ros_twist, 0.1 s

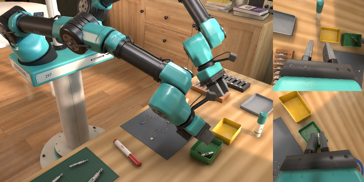R 928 -13 828, 48 53 -70, 87 -36 33, 13. L 851 186 870, 69 4 -73, 5 -100 0, 31. Camera 1194 -562 1367, -61 57 -54, 68 73 0

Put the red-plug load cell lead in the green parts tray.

right_twist: {linear: {x: -0.123, y: -0.085, z: 0.116}, angular: {x: -0.07, y: 0.26, z: 0.07}}
right_gripper: {position: 0.018}
left_twist: {linear: {x: 0.000, y: 0.000, z: 0.000}, angular: {x: 0.00, y: 0.00, z: 0.00}}
left_gripper: {position: 0.031}
